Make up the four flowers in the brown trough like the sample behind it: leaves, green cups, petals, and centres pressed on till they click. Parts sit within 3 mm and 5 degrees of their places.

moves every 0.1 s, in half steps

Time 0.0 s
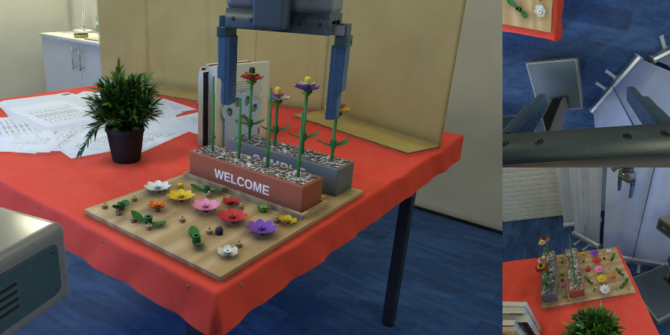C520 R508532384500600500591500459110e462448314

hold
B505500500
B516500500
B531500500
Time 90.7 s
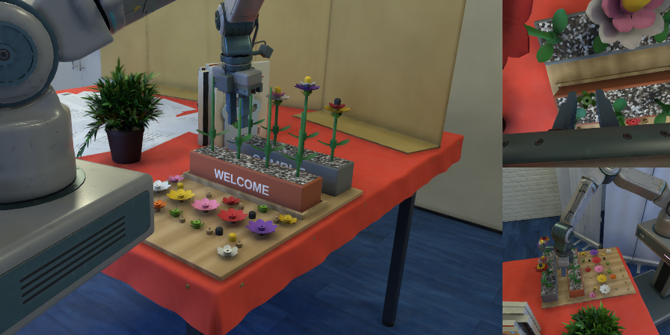C520 R496573527505599509570503429025e501481444

R503382468500536502500
R503382468498538502500
R505382464498536502500
R504390462500534500500
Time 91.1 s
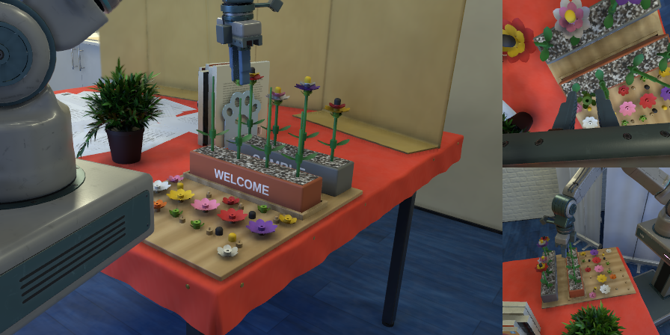C520 R497551521507600507551502414025e496464434

R502416460500528500500
R502452462498524500500
R505514470498520502500
R503564482500518502500
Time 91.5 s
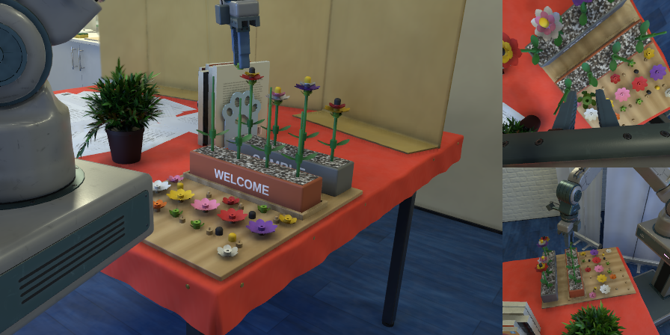C520 R497541513508600505533502406025e493456427

R503578492500516500500
R500566498500512500500
R498538498500508500500
R500514498
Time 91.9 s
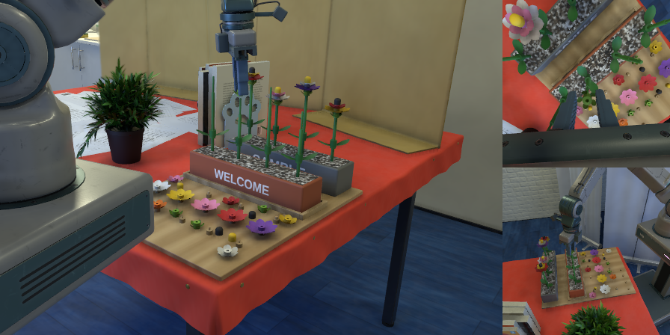C520 R498554512508600504524502403025e495460430

hold
hold
R502502502
R502504502
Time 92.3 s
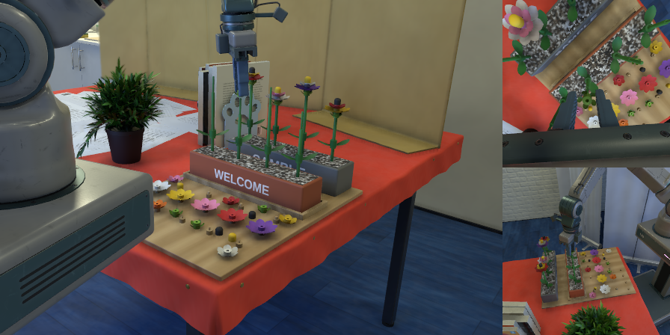C520 R498555512508600504524502403025e495460430

R502510500
R500512500
R500508500
hold
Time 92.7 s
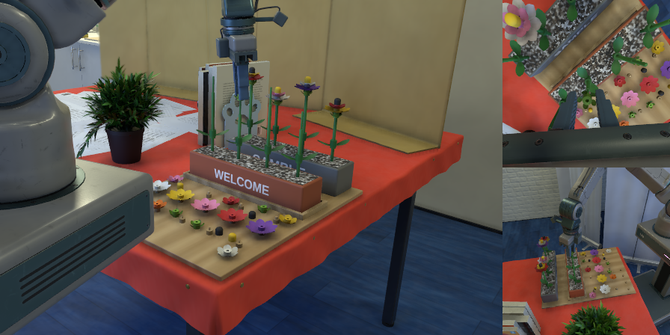C520 R498557512508600504524502403025e496461431

hold
R500530500
R500556500
R500544500e515524508
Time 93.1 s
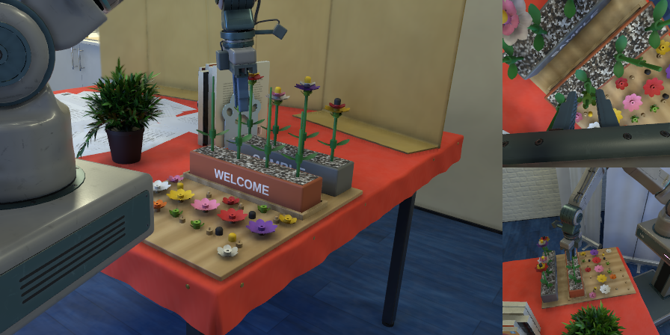C520 R498563512508600504524502403025e497464432

R500514500
hold
hold
R500502500502500500510
